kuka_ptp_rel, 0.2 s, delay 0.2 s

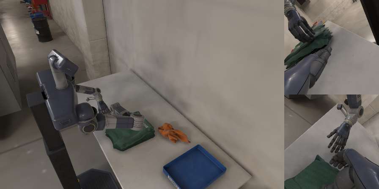R joints 8 71 -109 91 66 -40 5, 342 118 96, -1 -8 -100, 8 99 -8, 55, tips 15 12 125, 21 82 125, 4 82 125, -12 83 121, -28 84 109. L joints 81 58 -114 61 120 -75 -121, 338 331 -2, -1 -21 -98, 2 98 -21, 29, tips 55 -104 74, 27 -144 97, 4 -154 102, -18 -145 97, -40 -123 85. Torso joints 669. Base. Camera -64 -1020 1231, 43 69 -59, 85 -53 -1

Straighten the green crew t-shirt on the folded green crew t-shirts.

R: PTP_REL {A1 0.03, A2 -0.97, A3 -0.36, A4 -0.87, A5 -0.15, A6 0.80, A7 -0.64}
R: GRIP(55.9)
